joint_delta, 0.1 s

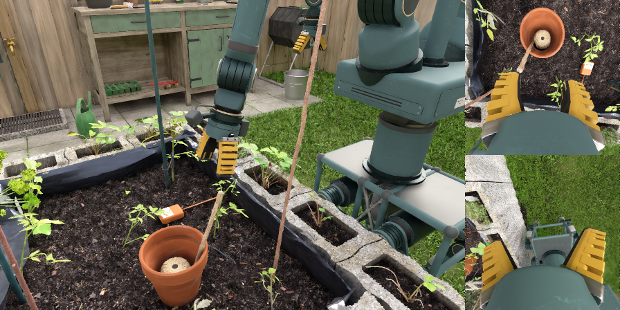R joints -38 48 -16 113 -12 30 37, 464 22 429, 0 0 -100, 0 -100 0, 87. L joints 95 32 7 114 50 -6 -49, 62 666 322, -1 30 -95, 100 3 0, 61. Torso joints 27. Camera -472 940 672, 75 -45 -48, -52 -86 0

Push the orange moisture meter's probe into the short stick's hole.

R500500500500500500500500 L325537347458540559544503
